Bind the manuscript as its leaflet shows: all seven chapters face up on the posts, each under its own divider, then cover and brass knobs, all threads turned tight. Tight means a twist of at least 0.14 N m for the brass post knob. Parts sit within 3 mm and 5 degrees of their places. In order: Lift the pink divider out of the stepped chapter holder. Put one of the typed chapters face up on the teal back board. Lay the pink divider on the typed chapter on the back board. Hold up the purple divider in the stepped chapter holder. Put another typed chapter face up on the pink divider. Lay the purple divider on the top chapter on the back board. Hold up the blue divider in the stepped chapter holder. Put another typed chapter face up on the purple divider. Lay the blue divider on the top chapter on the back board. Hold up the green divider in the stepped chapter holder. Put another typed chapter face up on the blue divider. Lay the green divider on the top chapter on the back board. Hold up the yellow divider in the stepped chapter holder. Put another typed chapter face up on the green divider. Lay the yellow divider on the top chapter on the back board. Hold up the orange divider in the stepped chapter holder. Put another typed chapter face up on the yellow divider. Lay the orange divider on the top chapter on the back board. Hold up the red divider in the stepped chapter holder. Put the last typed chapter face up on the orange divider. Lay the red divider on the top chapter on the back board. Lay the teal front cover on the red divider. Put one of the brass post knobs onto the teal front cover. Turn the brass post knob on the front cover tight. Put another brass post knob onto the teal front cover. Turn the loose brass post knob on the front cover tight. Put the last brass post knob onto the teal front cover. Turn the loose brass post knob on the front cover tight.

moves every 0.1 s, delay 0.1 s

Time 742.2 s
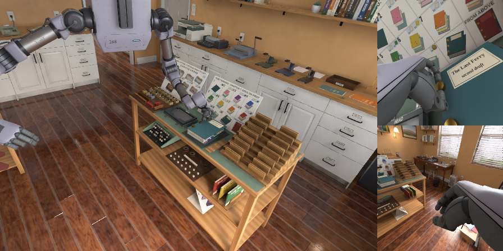C535 R365638410533585541590485458014t515532625i522562625m505561626r489540566l473537560e310588476 L550703570500600500434500425008t516470606i522438605m505457572r489460563l473462557e481633610

L500495500t500509502i501490505
L500489500t500510503i501488506
L499480500t500504502i500496502
L499473499i500502500
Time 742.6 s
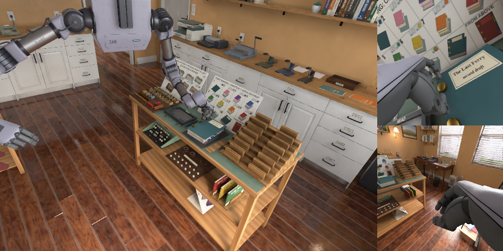C535 R365638410533585541590485458014t515532625i522562625m505561626r489540566l473537560e310588476 L550701570500600501434500425021t516478608i523429610m505456574r489460566l473462559e481632611

L493474494500497500500t500498499i500503498
L486481487500493500500t500494498i499507497m500500498r500499498l500500499
L476492478500489500500t500498500i500501500m500500501r500499500l500501500
L471499473500486500500t500497499i500503499m500500499r500500499
